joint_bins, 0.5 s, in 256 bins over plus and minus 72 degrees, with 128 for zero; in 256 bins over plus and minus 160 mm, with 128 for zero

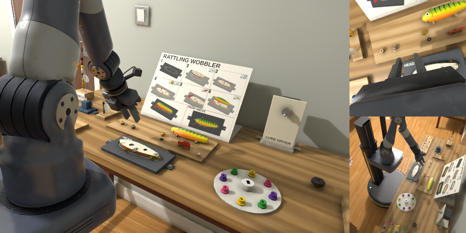R joints -27 25 126 92 -11 105, 408 132 93, 51 4 -86, 13 -99 3, 34. Torso joints 477. Base. Camera -111 -426 421, 75 54 -38, 61 -78 9

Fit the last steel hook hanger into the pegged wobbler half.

123 145 106 190 125 71 79 128 128 128 128
